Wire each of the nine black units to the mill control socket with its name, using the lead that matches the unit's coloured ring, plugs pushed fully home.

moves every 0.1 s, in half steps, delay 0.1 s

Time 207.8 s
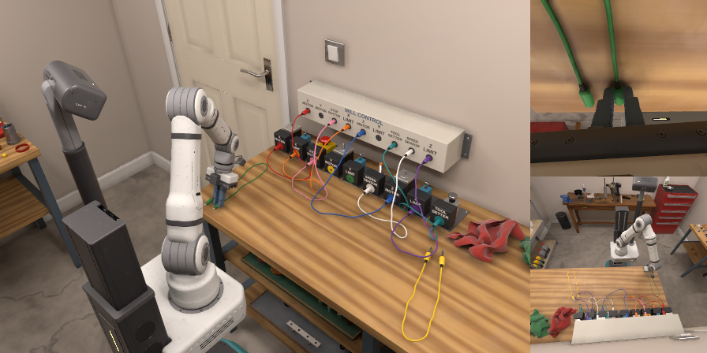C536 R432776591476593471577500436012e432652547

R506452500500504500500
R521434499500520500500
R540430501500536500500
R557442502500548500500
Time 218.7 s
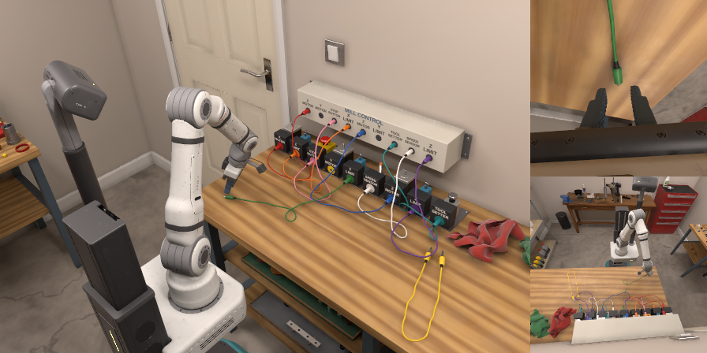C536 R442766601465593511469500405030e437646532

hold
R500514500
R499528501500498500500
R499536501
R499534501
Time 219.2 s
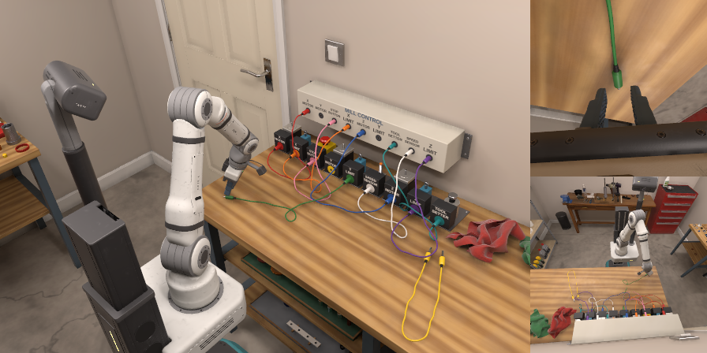C536 R442769601465593511470500405030e437647534

R500530500
R500524500
hold
R500504500
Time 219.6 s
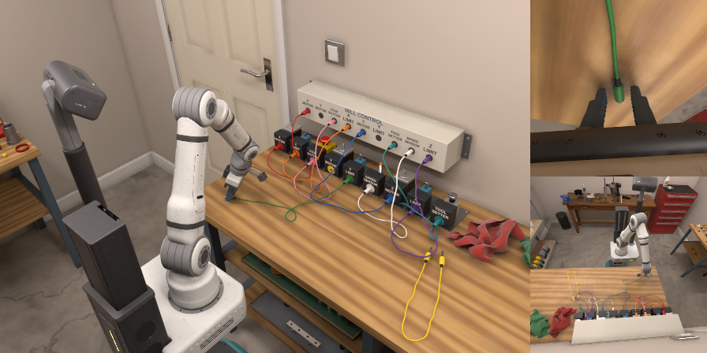C536 R442776601465593511470500405030e439649539

R500500500
R500500500500500500470
hold
hold
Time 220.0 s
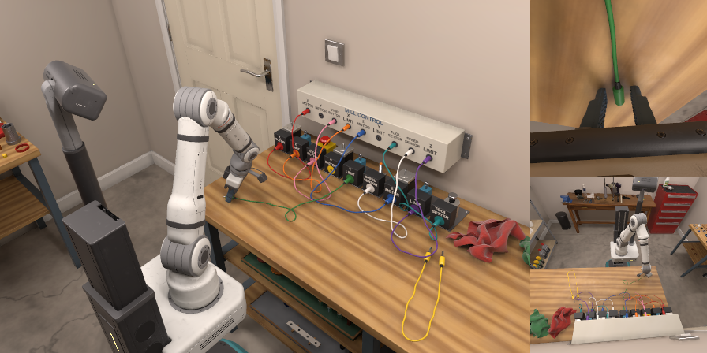C536 R442776601465593511470500405030e439650539

hold
hold
hold
hold
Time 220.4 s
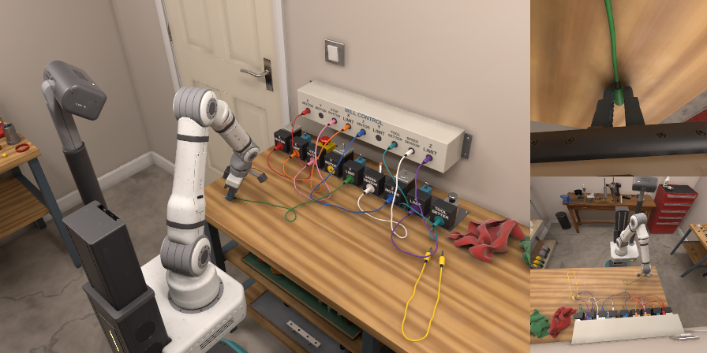C536 R442776601465593511470500405012e439650539

hold
hold
hold
R500476500
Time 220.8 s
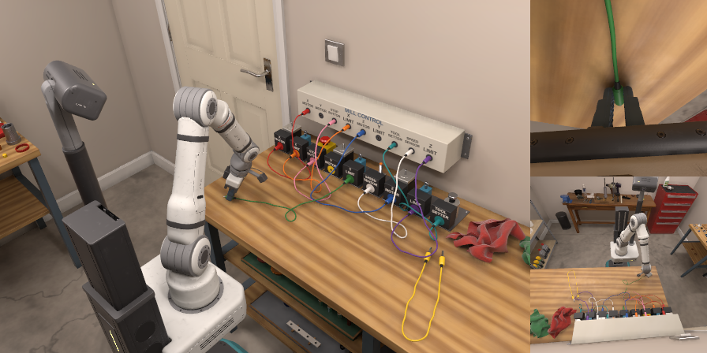C536 R442776601465593511470500405012e439650539

R500450500
R501426499
R506414500500502500500
R530416499499514501500
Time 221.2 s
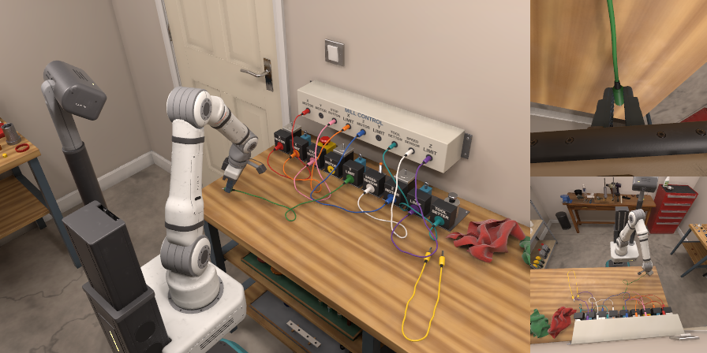C536 R442764601465593511470500405012e437646533

R558426500500528503500
R581440501501540501500
R590448503500546500500
R595452501499548499500
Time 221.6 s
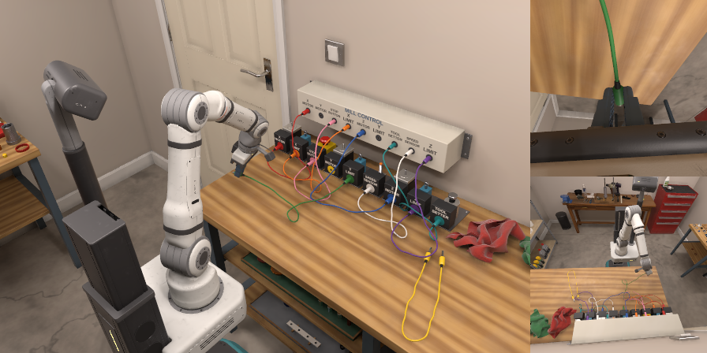C536 R456749601468593519449500414012e436643523

R598454501500548500500
R599454503500548500500
R599456503500548500500
R600460501500548500500
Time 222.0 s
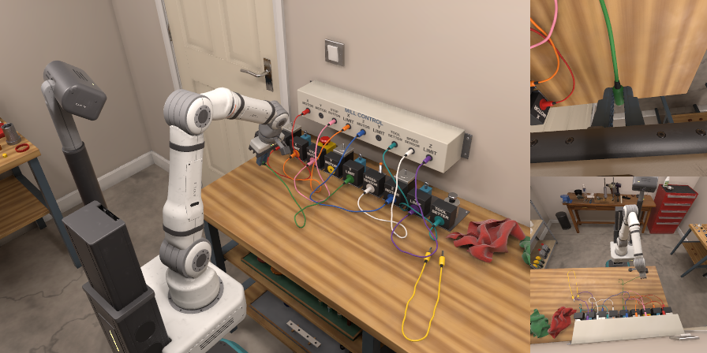C536 R477739601476592529422500437012e439642519

R600460499500550500500
R602462500499550499500
R603466501499550499500
R605470500501552499500
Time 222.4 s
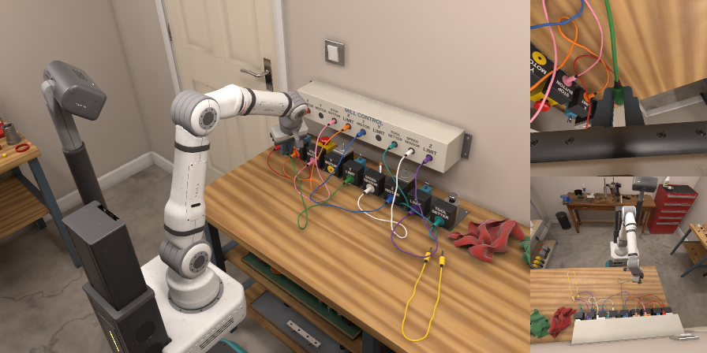C536 R498731601488593536405499470012e443643518

R608474497501552499500
R608478497500552500500
R609482499499554499500
R608486497500554497500
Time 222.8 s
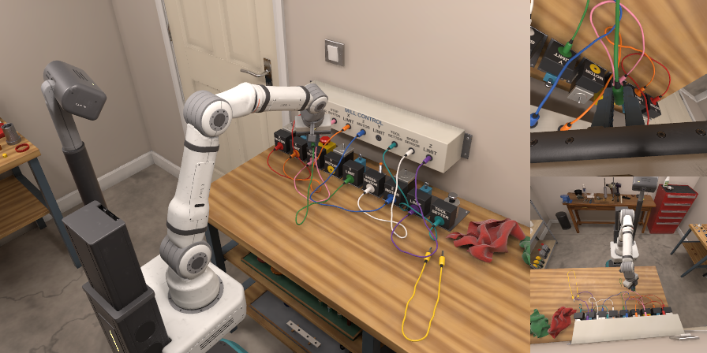C536 R522726601502592538400499508012e450645521

R609488496500554497500
R609490496500554500500
R609494496500554500500
R609496496500552497500
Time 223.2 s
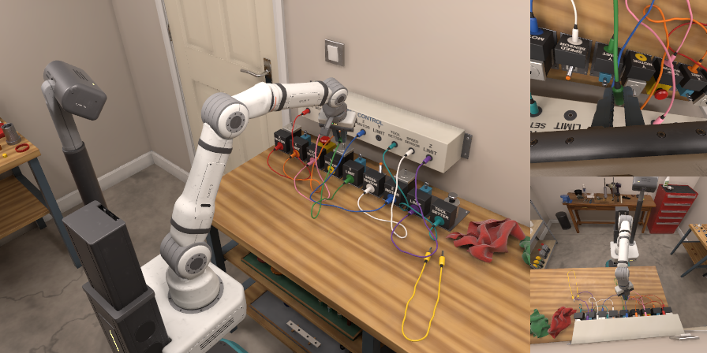C536 R545723600517592534412499547012e459650525

R603502496500550497500
R579524502501536499500
R549542511501520499500
R532540519
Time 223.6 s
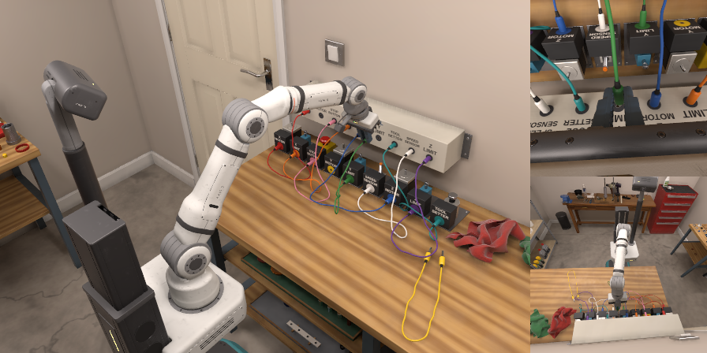C536 R564727600527592528430500571012e471658531

R523524522
R514512515
hold
hold
